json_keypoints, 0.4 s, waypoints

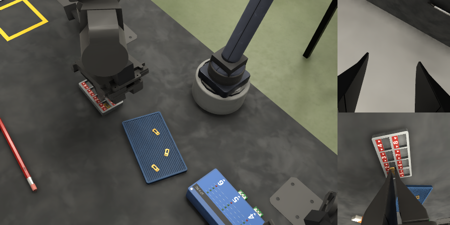R 182 -117 878, 1 22 -98, -100 6 0, 5. L 285 269 997, 84 -32 -44, 17 92 -35, 75. Camera 437 245 1457, -45 -36 -82, -73 67 10
{"right": {"points": [180.6, -143.1, 995.3, 194.3, -117.9, 878.1, 169.1, -116.5, 878.2]}, "left": {"points": [184.3, 307.1, 1049.4, 293.1, 313.1, 980.4, 277.4, 225.4, 1013.2]}}

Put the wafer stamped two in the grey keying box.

{"right": {"points": [182.4, -141.9, 990.0, 192.4, -118.1, 872.2, 168.2, -117.8, 872.7]}, "left": {"points": [184.3, 307.0, 1049.4, 293.1, 313.0, 980.3, 277.4, 225.3, 1013.2]}}
